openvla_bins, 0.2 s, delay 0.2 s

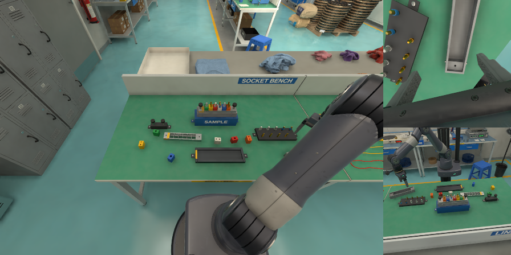R 560 51 695, -1 63 78, 67 59 -46, 100. Base. Head 0 52. Camera 713, 0 -62 -78

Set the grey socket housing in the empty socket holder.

151 135 138 129 145 149 232 128 128 128 128 128
